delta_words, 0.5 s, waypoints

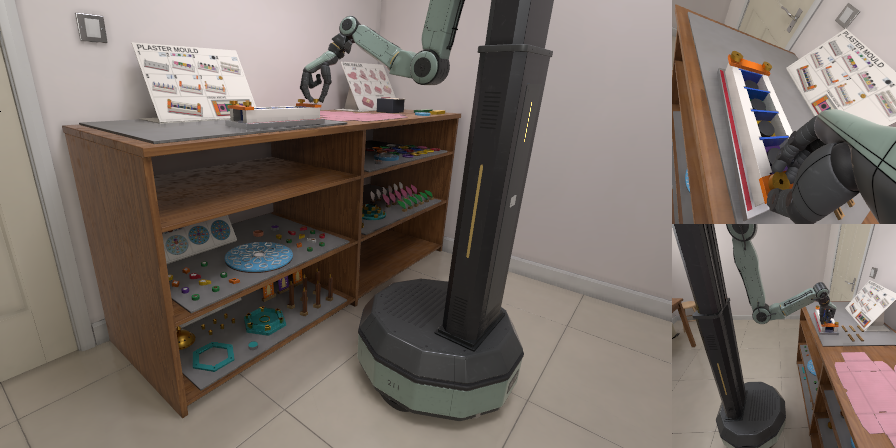R -72 61 1501, 0 100 0, -100 0 2, 18, tips 20 37 148, 31 75 150, 8 74 150, -14 51 67. Base. Camera 1045, 1 35 94, 100 -2 0

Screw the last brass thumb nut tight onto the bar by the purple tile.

R down 3 near 1 tipaway 0 open 2t500498500i500501500m500501500r500500500 B500500500
